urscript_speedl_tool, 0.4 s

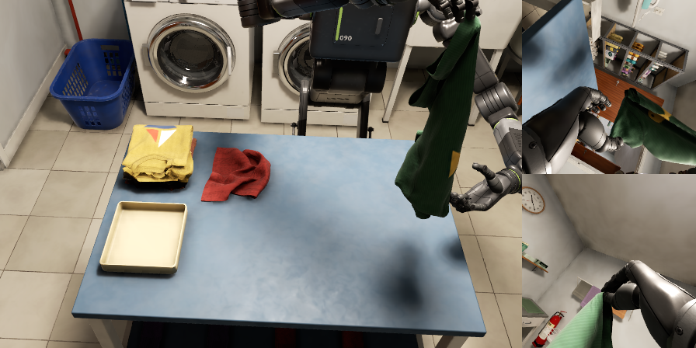R 338 382 718, 56 34 -76, 23 -94 -25, 0, tips 15 42 125, 22 53 126, 5 52 126, -12 47 121, -28 49 109. L 491 818 750, -77 -64 -4, 47 -61 63, 64, tips 15 -7 124, 21 -86 125, 4 -86 125, -13 -87 121, -28 -89 109. Base. Camera 1034, 1 73 69, 100 -2 0

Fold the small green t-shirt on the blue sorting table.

speedl(in_tool([0.000, 0.000, 0.000, 0.00, 0.00, 0.00]), a=5) # right
rq_move(255) # right
set_thumb([0.000, 0.000, 0.000]) # right
set_index([0.000, 0.000, 0.000]) # right
set_middle([0.000, 0.000, 0.000]) # right
set_ring([0.000, 0.000, 0.000]) # right
set_little([0.000, 0.000, 0.000]) # right
speedl(in_tool([-0.006, -0.013, 0.020, -0.05, 0.20, -0.61]), a=5) # left
rq_move(84) # left
set_thumb([0.000, 0.000, 0.000]) # left
set_index([0.000, 0.000, 0.000]) # left
set_middle([0.000, 0.000, 0.000]) # left
set_ring([0.000, 0.000, 0.000]) # left
set_little([0.000, 0.000, 0.000]) # left
set_base([0.000, 0.000, 0.000])
